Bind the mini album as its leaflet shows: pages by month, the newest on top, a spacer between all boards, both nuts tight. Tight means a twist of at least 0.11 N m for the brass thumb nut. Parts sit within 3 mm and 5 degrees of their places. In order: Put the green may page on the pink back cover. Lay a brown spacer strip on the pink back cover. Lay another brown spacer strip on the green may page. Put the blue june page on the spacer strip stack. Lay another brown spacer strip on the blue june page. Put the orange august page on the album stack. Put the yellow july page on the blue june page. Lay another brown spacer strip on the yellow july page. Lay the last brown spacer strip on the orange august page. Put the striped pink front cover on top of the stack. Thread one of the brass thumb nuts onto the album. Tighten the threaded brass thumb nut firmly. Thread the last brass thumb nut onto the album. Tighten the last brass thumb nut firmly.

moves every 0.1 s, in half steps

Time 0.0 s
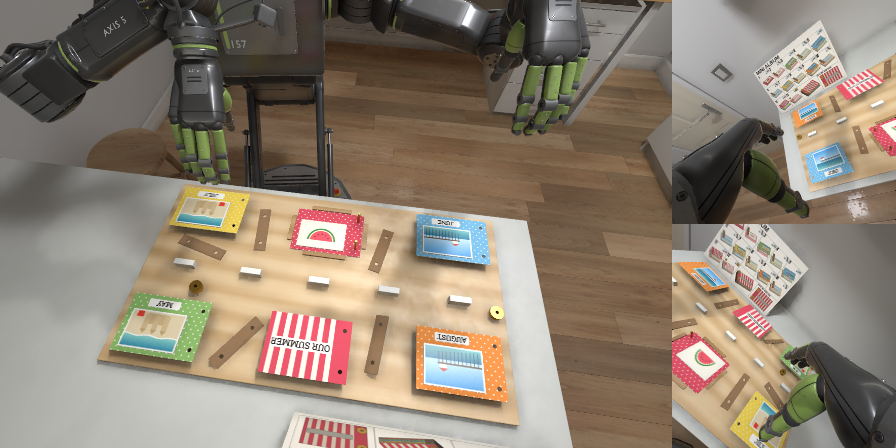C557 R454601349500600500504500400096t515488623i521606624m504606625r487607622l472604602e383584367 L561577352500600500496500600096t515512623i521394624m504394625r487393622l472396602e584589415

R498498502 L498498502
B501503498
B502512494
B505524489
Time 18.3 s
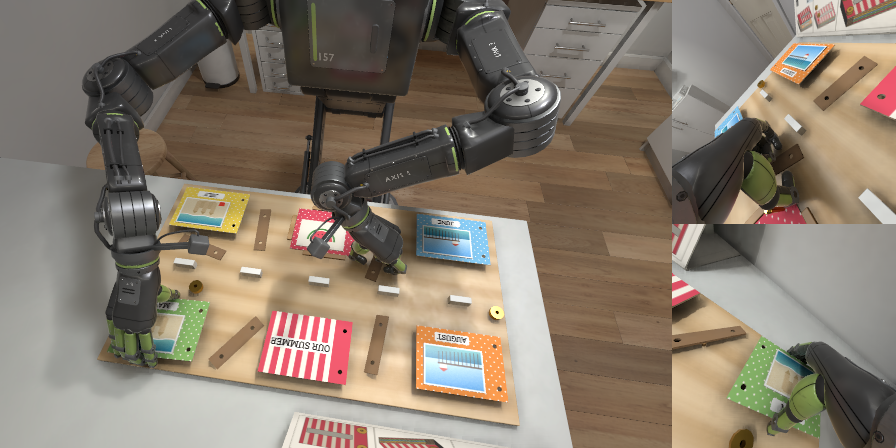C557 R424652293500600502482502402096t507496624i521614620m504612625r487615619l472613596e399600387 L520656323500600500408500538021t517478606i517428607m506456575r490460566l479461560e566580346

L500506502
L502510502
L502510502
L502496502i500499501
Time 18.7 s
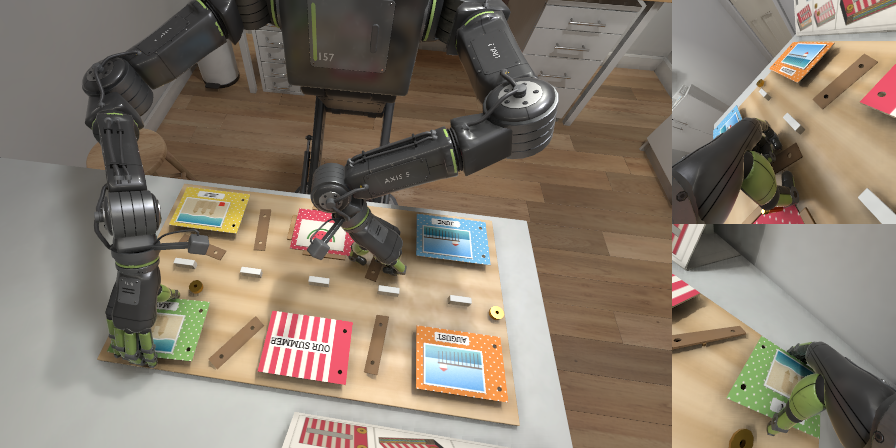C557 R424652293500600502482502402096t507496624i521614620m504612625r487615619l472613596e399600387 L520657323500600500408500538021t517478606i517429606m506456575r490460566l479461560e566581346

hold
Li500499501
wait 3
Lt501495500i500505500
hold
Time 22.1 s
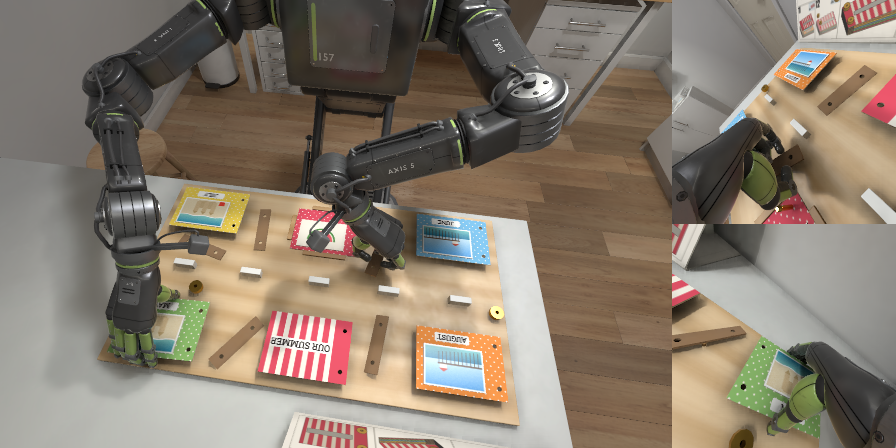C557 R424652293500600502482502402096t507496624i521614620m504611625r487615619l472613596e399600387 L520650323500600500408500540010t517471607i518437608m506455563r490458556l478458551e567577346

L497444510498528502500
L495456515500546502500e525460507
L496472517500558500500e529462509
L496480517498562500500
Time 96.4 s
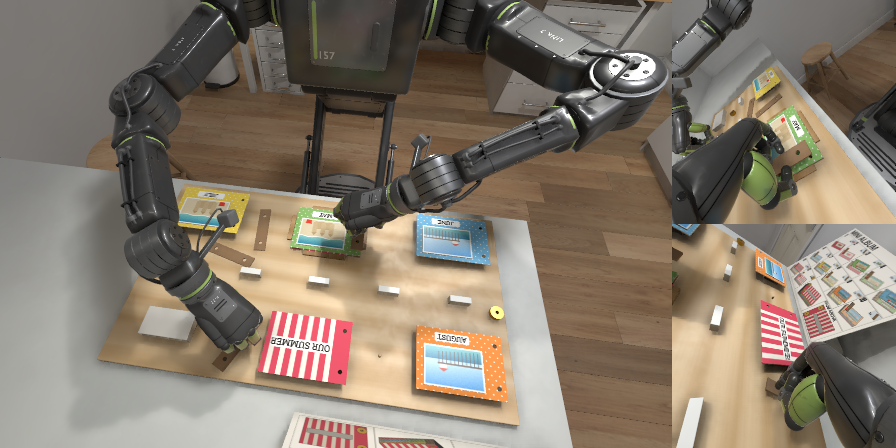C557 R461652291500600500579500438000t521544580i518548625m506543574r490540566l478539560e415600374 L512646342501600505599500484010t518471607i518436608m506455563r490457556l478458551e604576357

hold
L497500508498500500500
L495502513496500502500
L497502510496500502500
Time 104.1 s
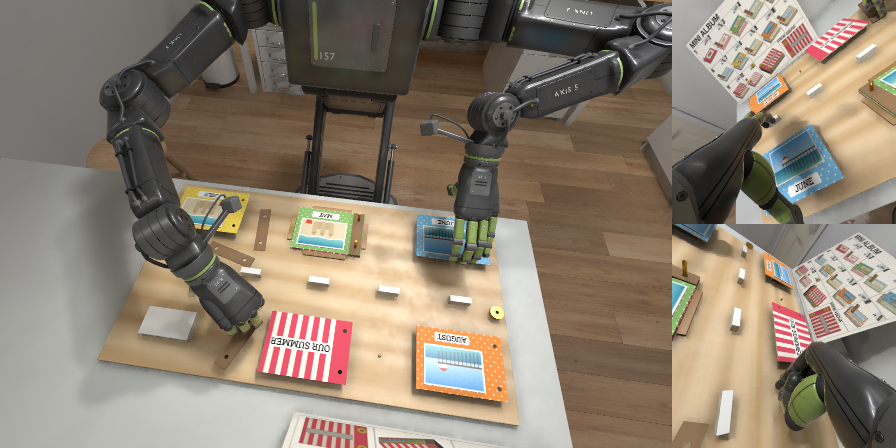C557 R461652299500600500579500438000t521544580i517548625m506543574r490540566l478539560e409601379 L558642339500600502512498599096t515536606i521371607m504370608r487369604l469376584e633575388

R489500531
R489498531
R489498531
R489500529
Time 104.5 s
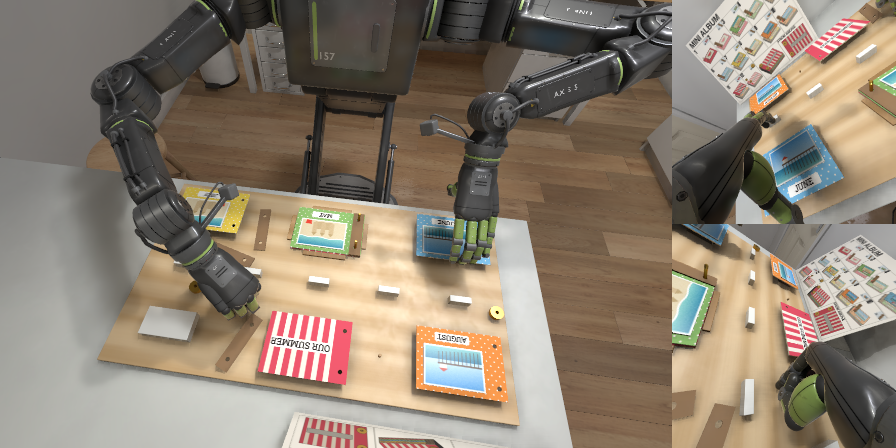C557 R458653305500600500579500438000t521544580i517548625m506543574r490540566l478539560e403601383 L558642339501600502512498599096t515536606i521371607m504370608r487369604l469376584e633575388

R489502527
R490502523
R492502519
R494502517i500499500
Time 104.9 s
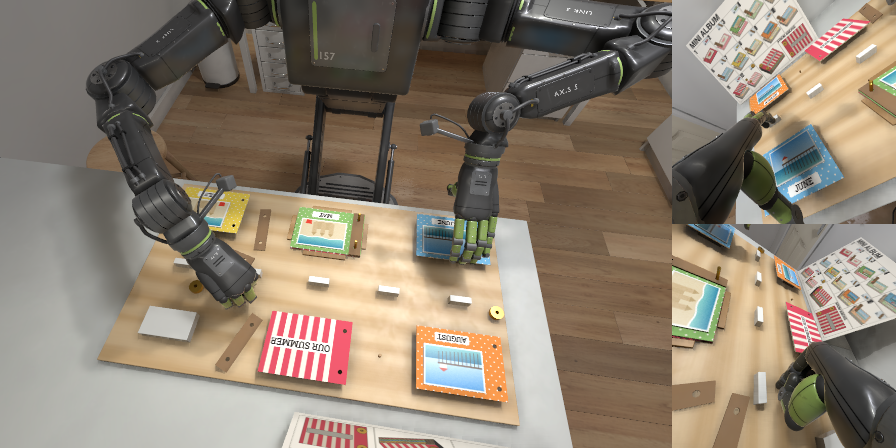C557 R457653310500600499579500438000t521544580i517548625m506543574r490540566l478539560e399602387 L558642339501600502512498599096t515536606i521371607m504370608r487369604l469376584e633575388

R493502513
hold
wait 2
R498496502
R498488502500500500500
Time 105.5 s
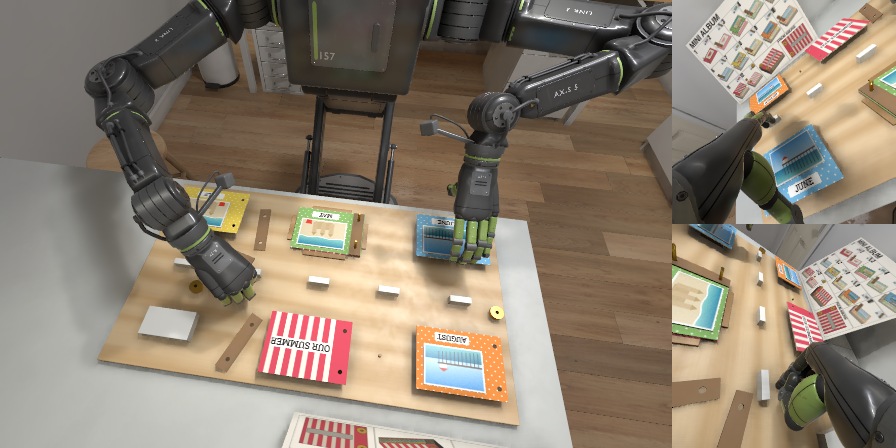C557 R456653311500600500579500438000t521544580i517548625m506543574r490540566l478539560e398602388 L558642339501600502512498599096t515536606i521371607m504370608r487369604l469376584e633575388

R500478498498500496500
R503476492493500493500
R504482477488500485500
R504490465486500479500
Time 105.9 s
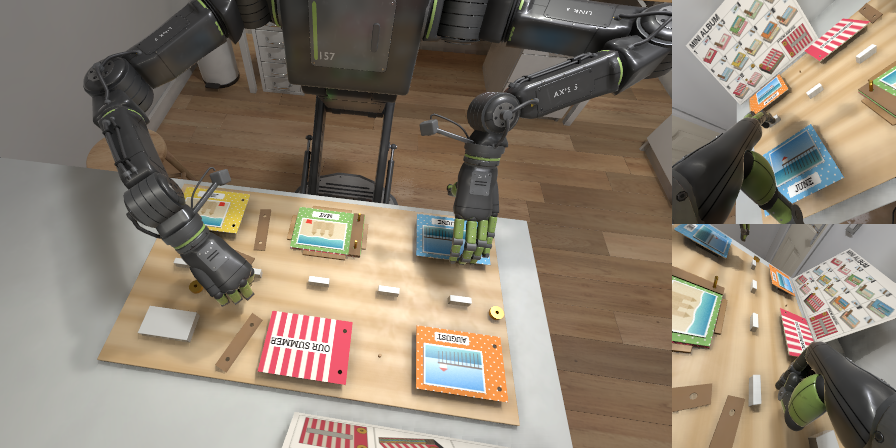C557 R457649308506600495579492439000t521544580i517548624m506543574r490540566l478539560e398602389 L558642339501600502512498599096t515536606i521371607m504370608r487369604l469376584e633575388

R508496457481500476500
R509498453479500474500
R506502457481500476500
R504504465484500480500
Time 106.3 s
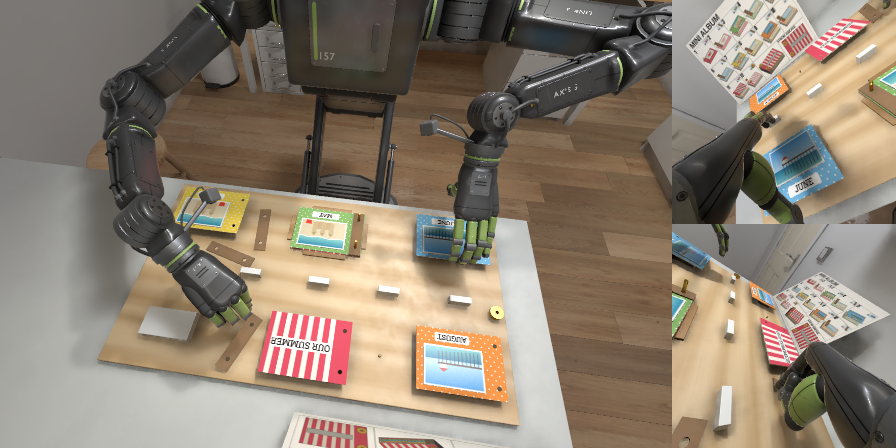C557 R459649297524595482575470442000t521544580i517548624m506543574r490540566l478539560e401609388 L558642339501600502512498599096t515536606i521371607m504370608r487369604l469376584e633575388

R503508476488502485500
R503510486493502489500
R501512494495500494500
R500512500
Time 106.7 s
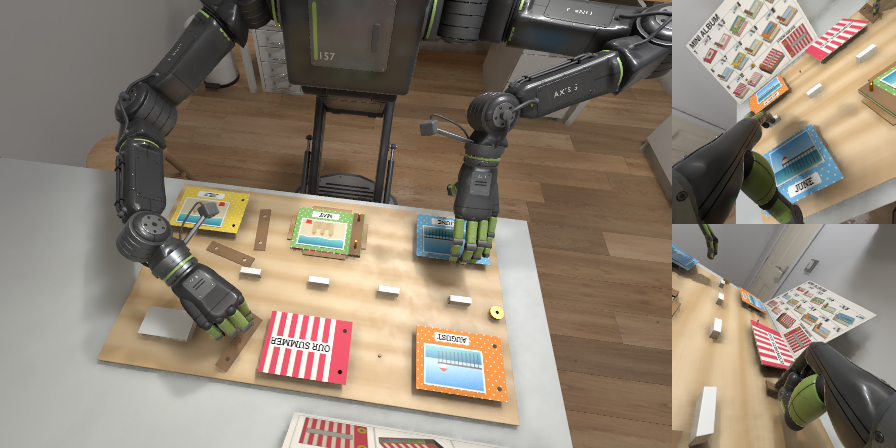C557 R460651293532591476572460443000t521544580i517548624m506543574r490540566l478539560e405615388 L558642339501600502512498599096t515536606i521371607m504370608r487369604l469376584e633575388

R498508502
R498506502
R498506502
R498508502
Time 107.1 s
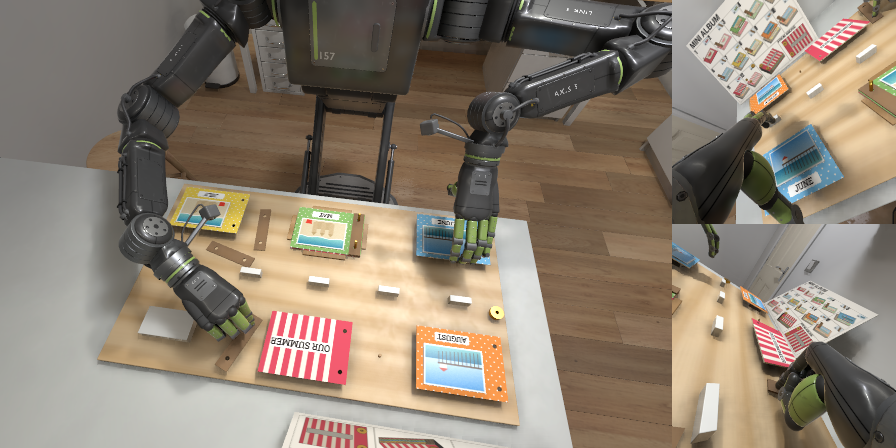C557 R460652293532591475572459444000t521544580i517548625m506543574r490540566l478539560e405615388 L558641339501600502512498599096t515536606i521371607m504370608r487369604l469376584e633575388

hold
hold
hold
R500508504
R501506506
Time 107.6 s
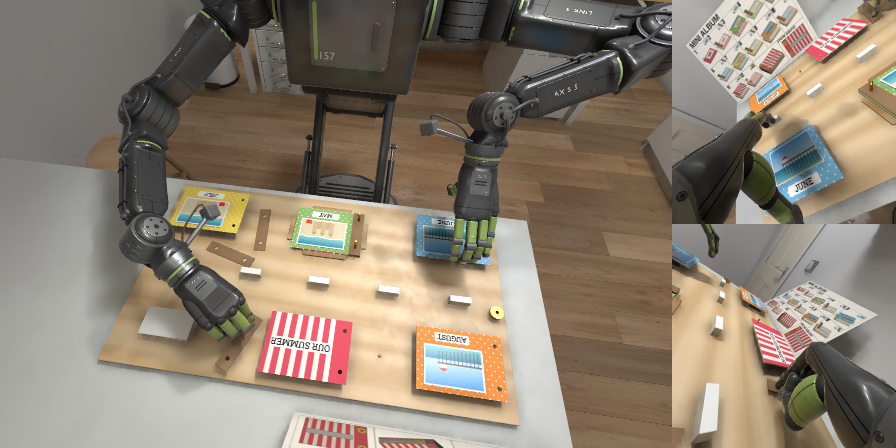C557 R460652293532591475572459444000t521544580i517548625m506543574r490540566l478539560e405615388 L558642339501600502512498599096t515536606i521371607m504370608r487369604l469376584e632575388

R503506512
R506506519
R509506525
R507504527
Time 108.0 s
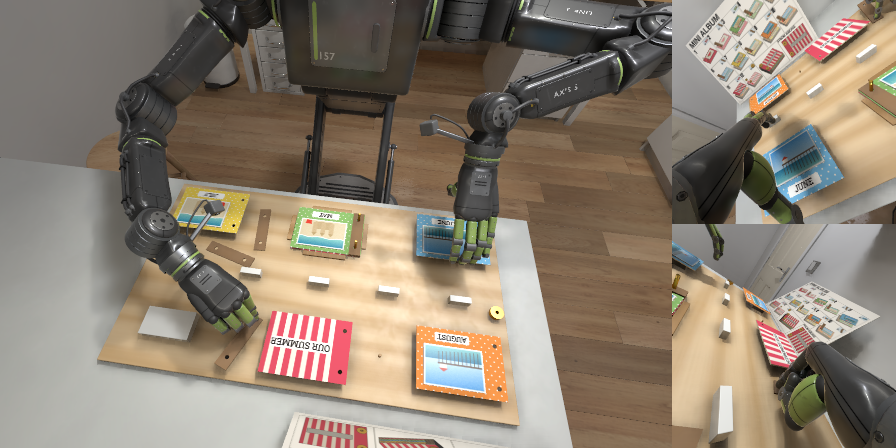C557 R462653296532591475572459444000t521544580i517549625m506543574r490540566l478539560e403616390 L558642339501600502512498599096t515536606i521371607m504370608r487369604l469376584e633575388

R505504530i500497499
R501502530
R497500530
R491500533i500501500
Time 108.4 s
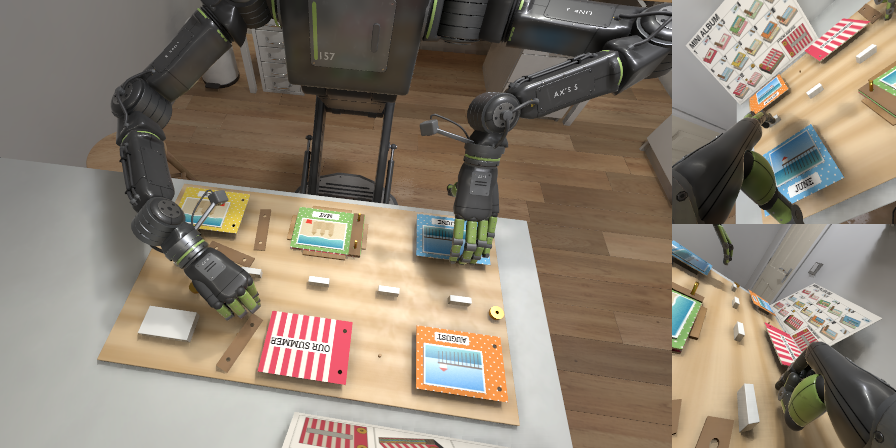C557 R462654303532592475572460444000t521544580i517547624m506543574r490540566l478539560e399616394 L558642339501600502512498599096t515536606i521371607m504370608r487369604l469376584e633575388

R485502532
R481502530
R481504526i500502501
R482504522i500502501
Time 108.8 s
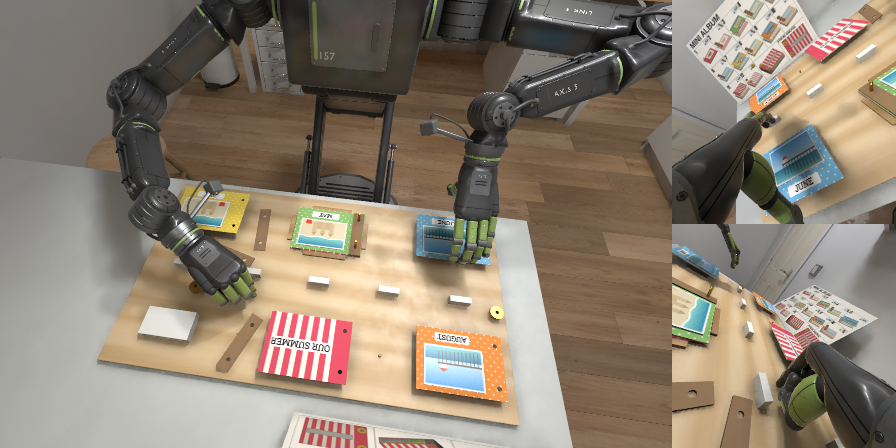C557 R458654308532591475572459444000t521544580i517552626m506543574r490540566l478539560e395616400 L558641339501600502512498599096t515536606i521371607m504370608r487369604l469376584e633575388

R484504520
R486502516i500496499
R491502511i500495498
Ri501494498
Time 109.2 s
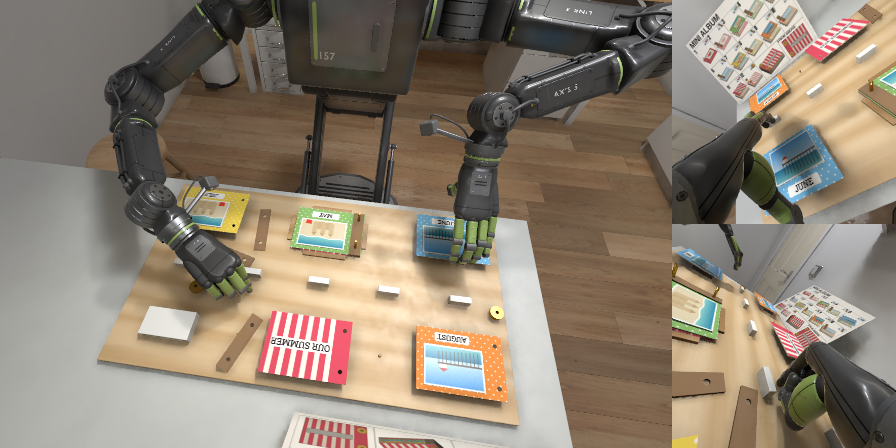C557 R456654311532591475572459444000t521544580i516553626m506543574r490540566l478539560e393616403 L558642339501600502512498599096t515536606i521371607m504370608r487369604l469376584e633575388

hold
R498504502i501493498
hold
R500498500
R502488496i501491497
